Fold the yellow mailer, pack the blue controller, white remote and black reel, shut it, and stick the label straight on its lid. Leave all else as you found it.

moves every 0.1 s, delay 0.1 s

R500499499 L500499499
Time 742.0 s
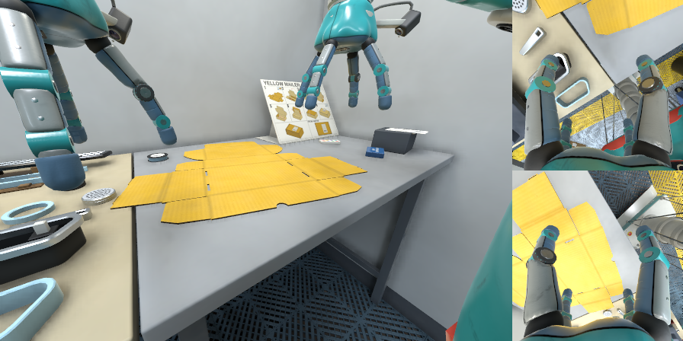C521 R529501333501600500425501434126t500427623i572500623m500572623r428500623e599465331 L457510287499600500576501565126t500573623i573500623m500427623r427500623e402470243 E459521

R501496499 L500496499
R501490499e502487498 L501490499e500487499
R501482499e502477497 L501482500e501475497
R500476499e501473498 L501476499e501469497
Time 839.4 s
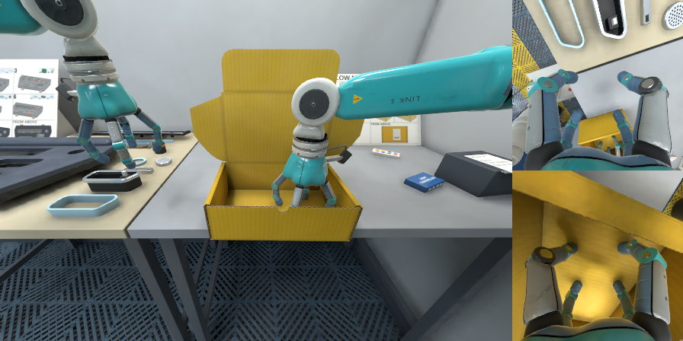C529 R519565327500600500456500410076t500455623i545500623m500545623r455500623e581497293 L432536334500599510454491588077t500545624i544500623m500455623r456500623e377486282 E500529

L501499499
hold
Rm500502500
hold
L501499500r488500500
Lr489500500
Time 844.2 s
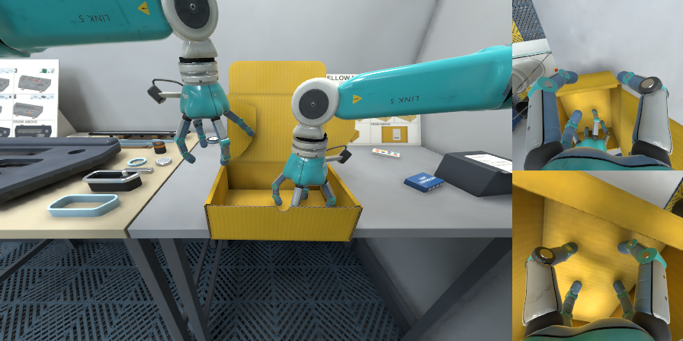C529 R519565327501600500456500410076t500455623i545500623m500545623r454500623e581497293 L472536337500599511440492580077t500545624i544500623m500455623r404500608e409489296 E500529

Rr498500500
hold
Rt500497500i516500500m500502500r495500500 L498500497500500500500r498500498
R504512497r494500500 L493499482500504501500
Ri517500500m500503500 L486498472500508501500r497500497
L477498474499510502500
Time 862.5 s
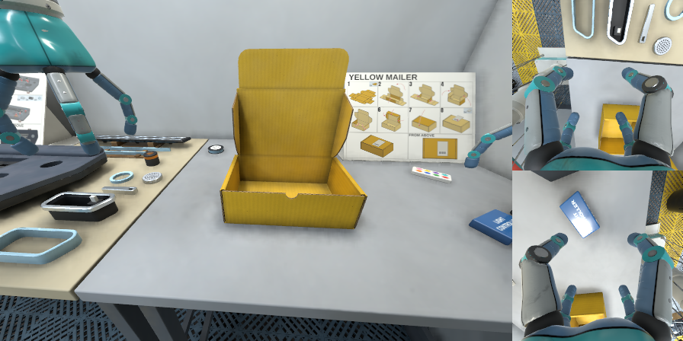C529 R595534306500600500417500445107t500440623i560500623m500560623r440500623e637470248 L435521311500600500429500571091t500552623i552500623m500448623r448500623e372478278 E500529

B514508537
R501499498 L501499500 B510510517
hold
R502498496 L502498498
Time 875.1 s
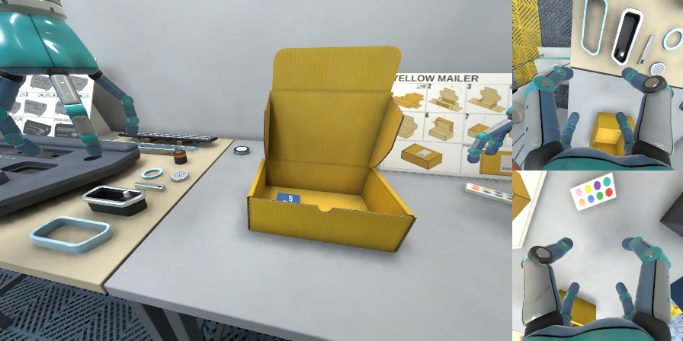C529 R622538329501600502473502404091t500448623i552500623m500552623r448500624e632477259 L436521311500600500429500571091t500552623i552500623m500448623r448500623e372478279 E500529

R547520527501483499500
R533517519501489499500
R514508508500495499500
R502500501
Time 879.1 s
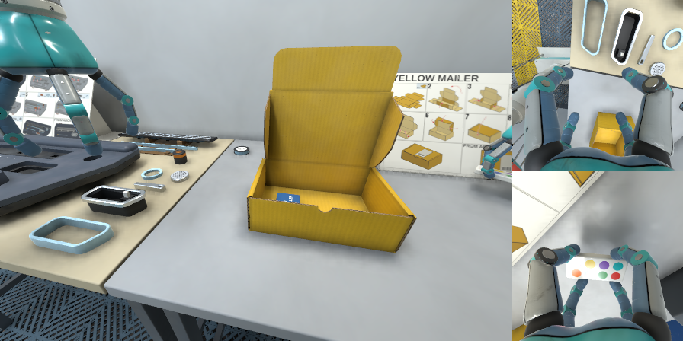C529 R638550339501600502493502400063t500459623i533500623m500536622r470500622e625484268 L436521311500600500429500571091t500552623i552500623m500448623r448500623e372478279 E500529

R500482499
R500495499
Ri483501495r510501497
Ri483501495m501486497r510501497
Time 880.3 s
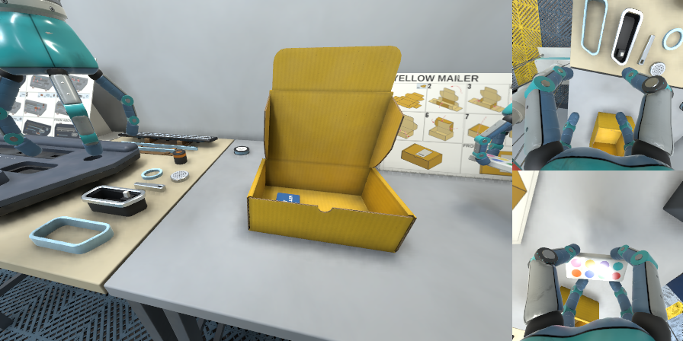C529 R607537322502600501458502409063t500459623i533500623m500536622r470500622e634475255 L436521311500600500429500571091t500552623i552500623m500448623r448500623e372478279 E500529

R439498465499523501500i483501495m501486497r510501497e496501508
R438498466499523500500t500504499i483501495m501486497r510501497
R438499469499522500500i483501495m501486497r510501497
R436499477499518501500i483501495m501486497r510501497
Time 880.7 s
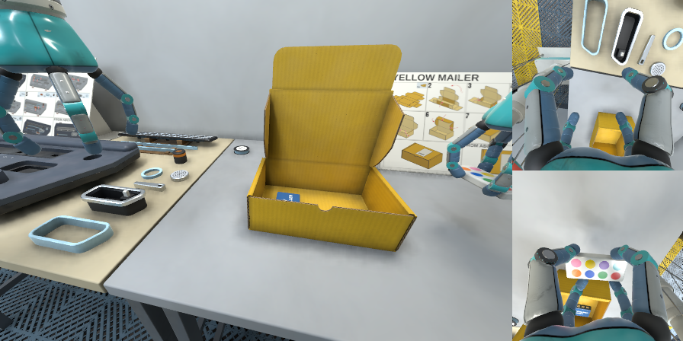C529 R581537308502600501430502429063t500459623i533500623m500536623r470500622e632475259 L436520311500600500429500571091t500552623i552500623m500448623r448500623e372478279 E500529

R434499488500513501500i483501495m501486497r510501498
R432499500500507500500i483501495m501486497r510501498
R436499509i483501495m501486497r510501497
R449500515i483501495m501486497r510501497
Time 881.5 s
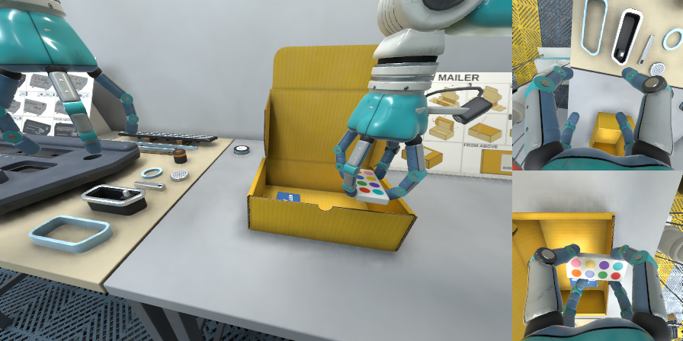C529 R537538312502600500417502444063t500459623i533500623m500536623r470500622e604487286 L436520311500600500429500571091t500552623i552500623m500448623r448500623e372478279 E500529

R506520516i483502495m502486497r510502497
R508530507i483502495m502486496r510502497
R509537501i483502495m502486496r510502497
R507535499i483502495m502486496r510502497
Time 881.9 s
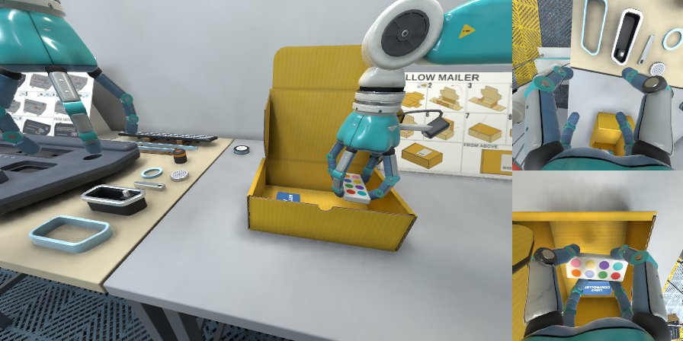C529 R540548320502600499417501444063t500459623i533500623m500536623r470500622e603491286 L436520311500600500429500571091t500552623i552500623m500448623r448500623e372478279 E500529

R504527499i483502495m502486497r510502497
R501520499i483502495m502486497r510502497
R500514499i483502495m502486497r510502497
R500507499i483502495m502486496r510502497
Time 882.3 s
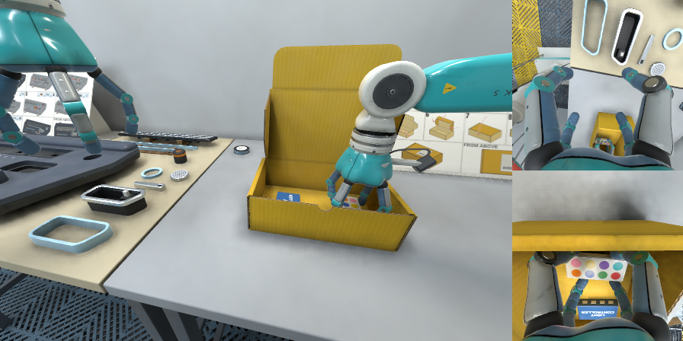C529 R542561319502600500417501444063t500459623i533500623m500536623r470500622e603497284 L436520311500600500429500571091t500552623i552500623m500448623r448500623e372478279 E500529

Ri483502495m502486496r510502497
Ri483502495m502486496r510502497
Ri483502495m502486497r510502497
Ri483502495m502486497r510502497
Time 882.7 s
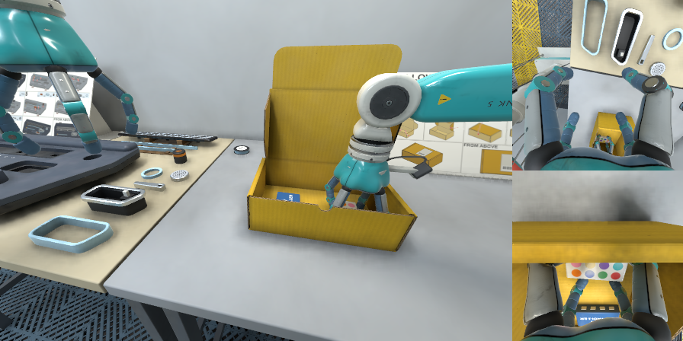C529 R542563319502600500417501444063t500459623i533500623m500535623r470500622e603498284 L436520311500600500429500571091t500552623i552500623m500448623r448500623e372478279 E500529

Ri483502495m502486497r510502497
Ri483502495m502486496r510502497
R501498499i483502495m502486496r510502497
Ri483502495m502486496r510502497
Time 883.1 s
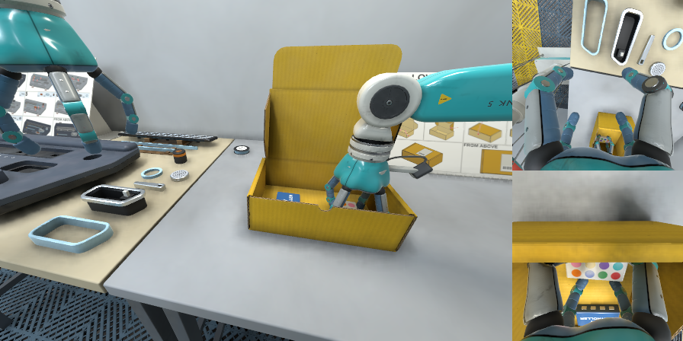C529 R542563319502600500417501444063t500459623i533500623m500536623r470500622e603498284 L436520311500600500429500571091t500552623i552500623m500448623r448500623e372478279 E500529

Ri483502495m502486496r510502497
Ri483502495m502486496r510502497
Ri484502495m502487496r509502497
Rt500502500i492501498m501494499r505501499 L498500499
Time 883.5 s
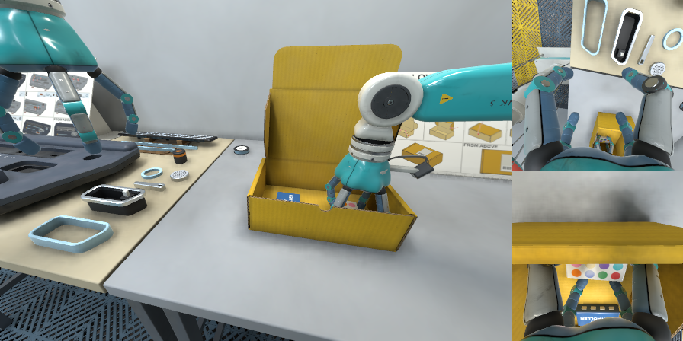C529 R542563319502600500417501444063t500459623i533500623m500535623r470500622e603498283 L436520311500600500429500571091t500552623i552500623m500448623r448500623e372478279 E500529

R500498499t500499500i500500501m500500501r499500500 L494503499500499500500
R499497499t500498500i502500500m500501500r498500500e500496501 L492505499500498500500
Rt500497500i502500500m500502500r497500500 L492506499500497500500
R500494499t500496500i503500499m500503499r496500500 L492506499500497500500
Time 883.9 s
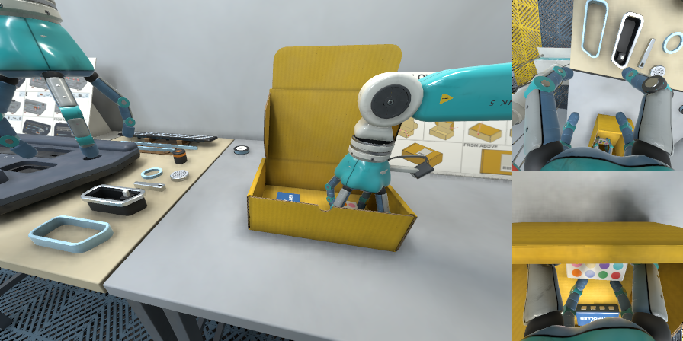C529 R542563319502600500417501444066t500458623i535500624m500537623r468500623e603498284 L434522311500600500428500570091t500552623i552500623m500448623r448500623e371478277 E500529

R501491499t500491500i513500499m500510500r486500500 L491506499500498500500
R496478499t500491500i516500499m500513500r483500500 L491506499500498500500
R490462498t500496500i512500500m500510500 L491506499500498500500
R487456495r492500500 L491505499500498500500
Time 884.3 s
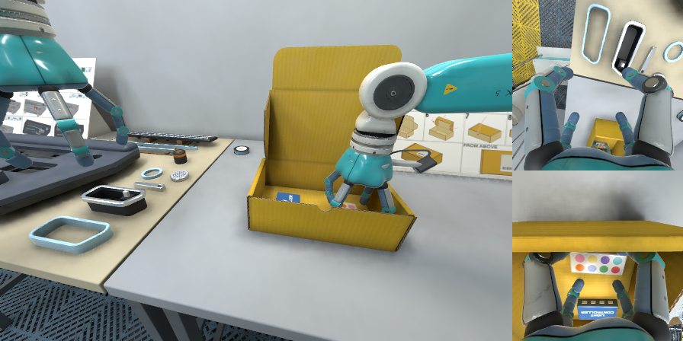C529 R541559319502600500417501444083t500449623i545500623m500546623r457500623e603496284 L430525311500600500426500567091t500552623i552500623m500448623r448500623e368479275 E500529

R488461490 L492505499500498500500
R493469482 L492506498500497500500
R498475472500501501500 L491506499
R507481469 L491505499501498500500
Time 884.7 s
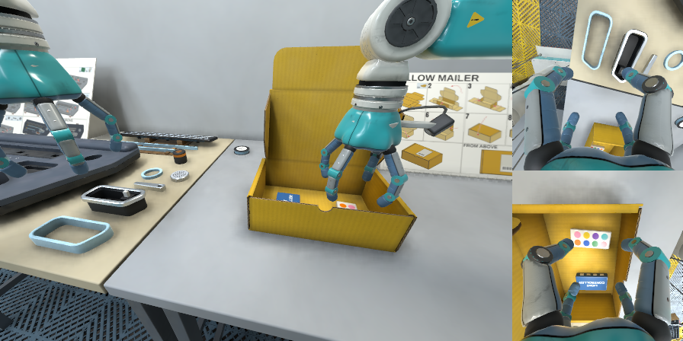C529 R537542315502600500417501444088t500449623i551500623m500551623r450500623e602488287 L426528311500600500423500564091t500552623i552500623m500448623r448500623e366480272 E500529

R518487472500500501500 L492505499501497500500
R534491477 L492506499500497500500
R549495480 L492506499500498500500
R558496481 L492505499500498500500
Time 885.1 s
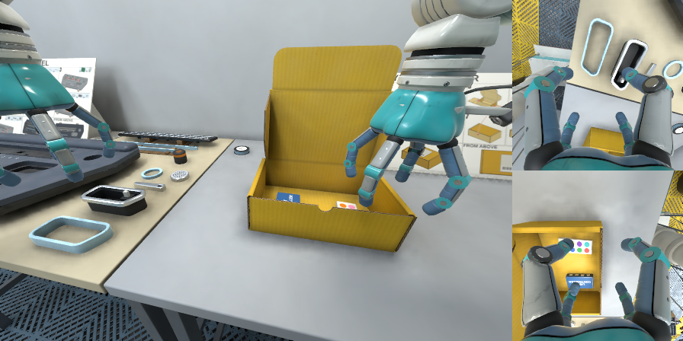C529 R544536304500600501417500445088t500449623i551500623m500551623r450500623e613485280 L423531311500600500421500561091t500552623i552500623m500448623r448500623e364481269 E500529

R560496481 L492505498500498500500
R544497486 L494504499
R519498494 L497501499500499500500
R503499499
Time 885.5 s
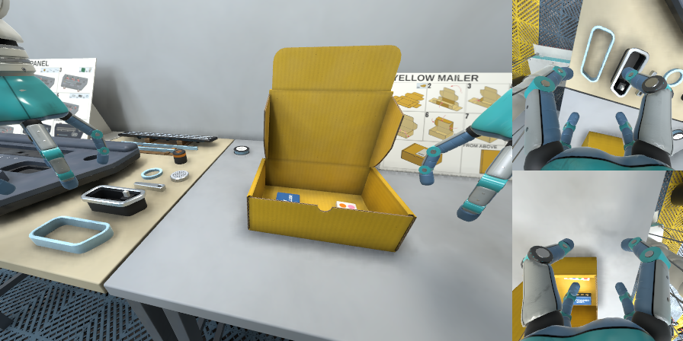C529 R567535296500600501417500445088t500449623i551500623m500551623r450500623e630478262 L419534311500600500420500559091t500552623i552500623m500448623r448500623e362481267 E500529

hold
hold
B500500495
B500500483
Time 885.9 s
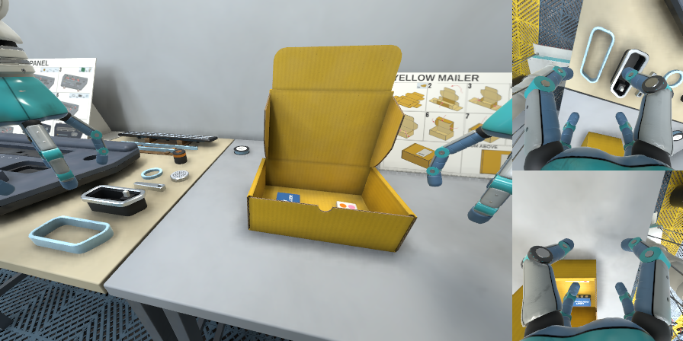C529 R568535296500600500417500445088t500449623i551500623m500551623r450500623e631478261 L419534311500600500419500559091t500552623i552500623m500448623r448500623e362481267 E500529

B500500465
R502498498 L501499499 B500499450
L501499500 B500497441
L501499501 B500496434
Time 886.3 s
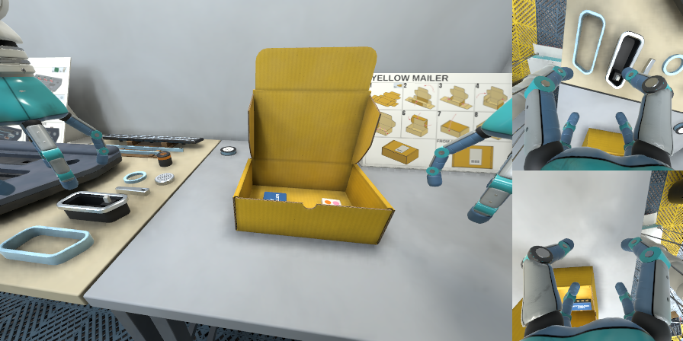C529 R568535296500600500417500445088t500449623i551500623m500551623r450500623e632478257 L419534311500600500419500559091t500552623i552500623m500448623r448500623e363482271 E500529

B500494434
R500499499 B500492439
B500490450
B500488463
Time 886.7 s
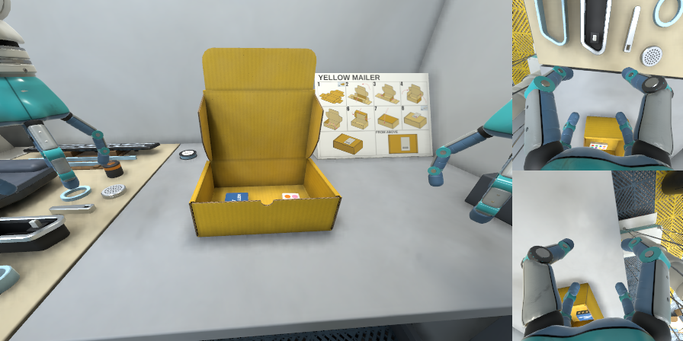C529 R568535296500600500417500445088t500449623i551500623m500551623r450500623e631478260 L419534311500600500419500559091t500552623i552500623m500448623r448500623e362482267 E500529

B500487480
R499499500
R498498499 L498499498
hold
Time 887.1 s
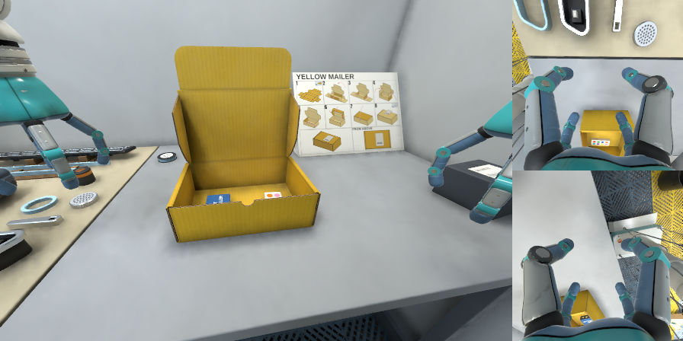C529 R568535296500600500417500445088t500449623i551500623m500551623r450500623e631478260 L419534311500600500419500559091t500552623i552500623m500448623r448500623e362481267 E500529

hold
hold
hold
hold
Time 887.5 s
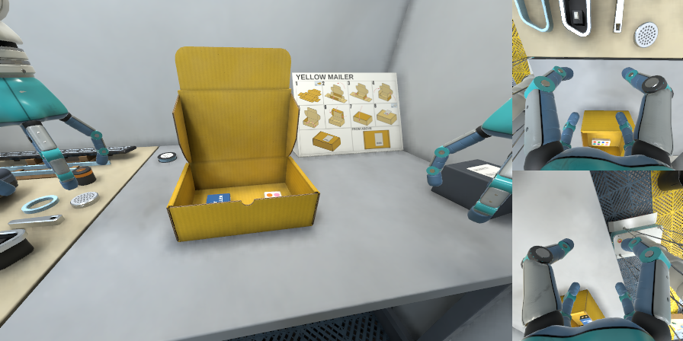C529 R568535296500600500417500445088t500449623i551500623m500551623r450500623e631478260 L419534311500600500419500559091t500552623i552500623m500448623r448500623e362481267 E500529

hold
hold
L500498526507508504500t500504500i504500500m500496500r495500500 B500500500
L501497552514516507500t500505500i505500500m500495500
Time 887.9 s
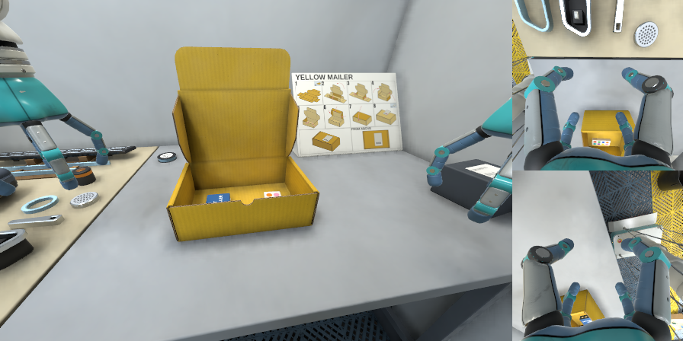C529 R568535296500600500417500445088t500449623i551500623m500551623r450500623e631478260 L419534312499600501420499560091t500552623i552500623m500448623r448500623e363482268 E500529

L502496562517519509500m500496500
R500499500 L500497563518519509500
L499499563518519509500
L499499563518519509500
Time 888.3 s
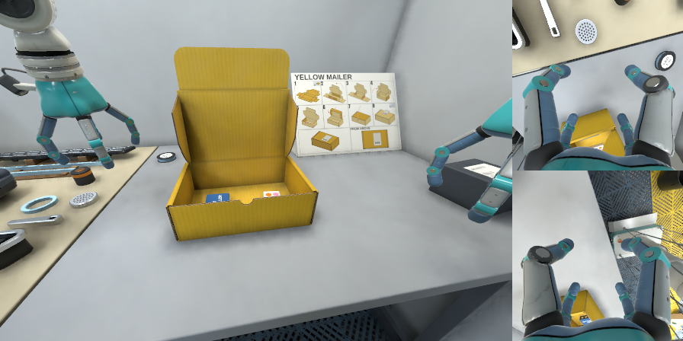C529 R568535296500600500417500445088t500449623i551500623m500551623r450500623e631478261 L419534336491597523438477575100t500557623i556500623m500444623r444500623e370483276 E500529

L500502563518519509500
R499499500 L499505563518519509500
R499499500 L499507563518519509500
L499508563518519509500e523508514
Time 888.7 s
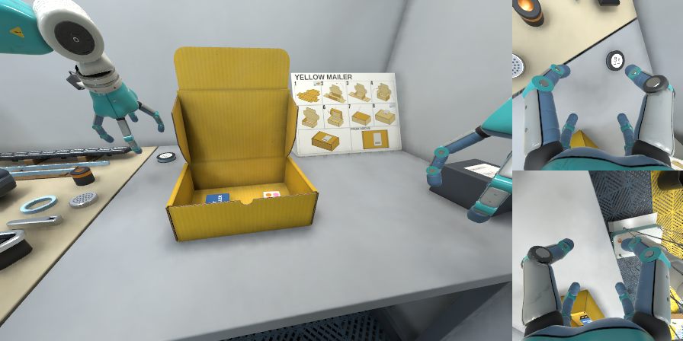C529 R568535296500600500417500445088t500449623i551500623m500551623r450500623e631478261 L418535367490585552468448579100t500557623i557500623m500444623r444500623e380487284 E500529

L500509563518519509500
L499508558517517508500
L499505536512511505500
hold
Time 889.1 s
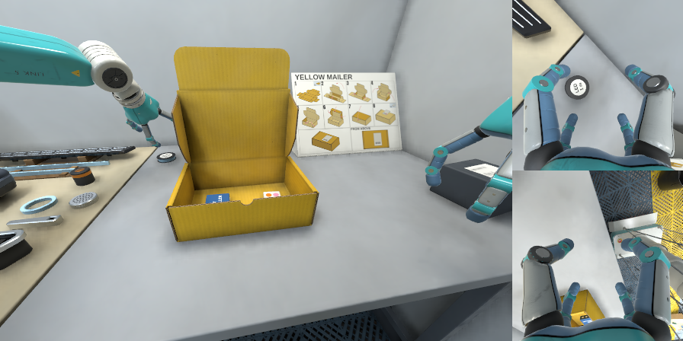C529 R568535296500600500417500445088t500449623i551500623m500551623r450500623e631478261 L418539393496570571495429570100t500557623i557500623m500444623r444500623e392490290 E500529

L500498500
R501498498 L501497500
hold
hold
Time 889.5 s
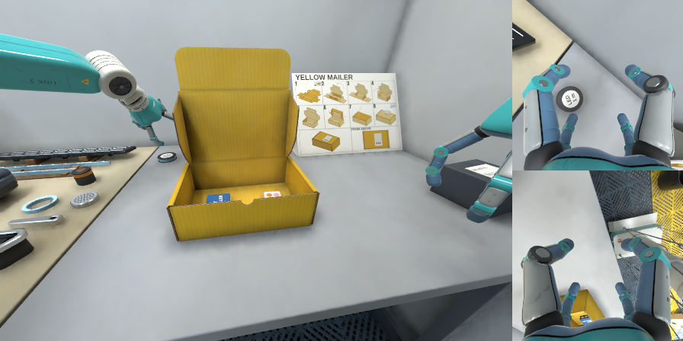C529 R568535296500600500417500445088t500449623i551500623m500551623r450500623e631478261 L419539395497568573497427568100t500557623i557500623m500444623r444500623e392491290 E500529

L500507505502500500500
L500515512504500500500
R500499499 L500518513505500500500
L500515510504500501500
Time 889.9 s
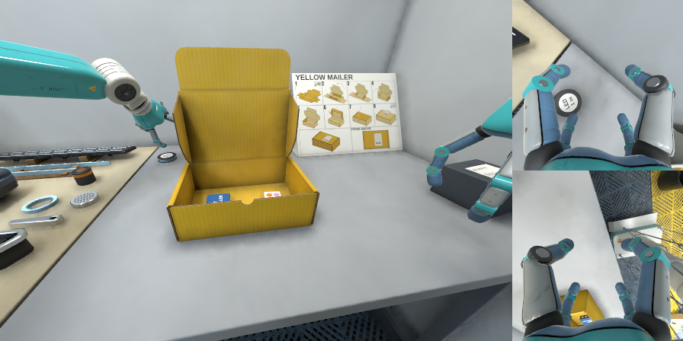C529 R568535296500600500417500445088t500449623i551500623m500551623r450500623e631478261 L419543398497566575497425566100t500557623i557500623m500444623r444500623e396493291 E500529

L500511504
L500508501501500500500
L499507500
L500507499
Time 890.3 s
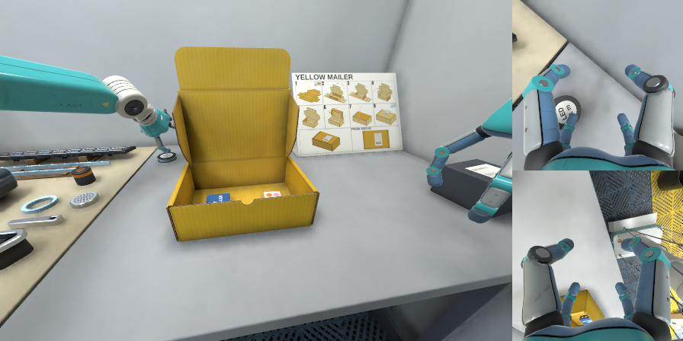C529 R568535296500600500417500445088t500449623i551500623m500551623r450500623e631478261 L419548401497563577498423563100t500557623i557500623m500444623r444500623e401496292 E500529

L500503499
L500500499
hold
hold
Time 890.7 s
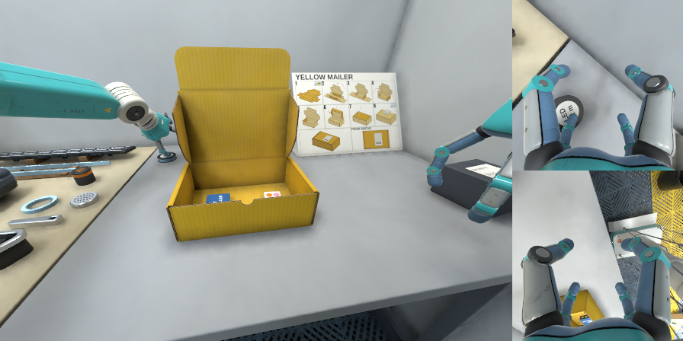C529 R568535296500600500417500445088t500449623i551500623m500551623r450500623e631478261 L419551401497563578498422563100t500557623i557500623m500444623r444500623e402498292 E500529

L500499499
L500502499
L502503491
L505504477
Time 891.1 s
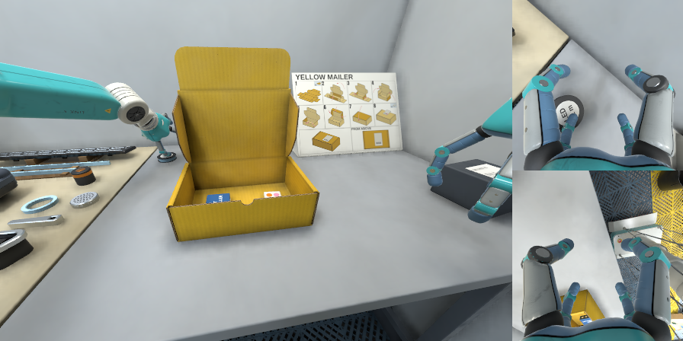C529 R568535296500600500417500445088t500449623i551500623m500551623r450500623e631478261 L419551401497563578498422563099t500557623i557500623m500444623r444500623e402498292 E500529

L506503467m500496500
L508502463
L509501463m500491499
L509502463m500490499
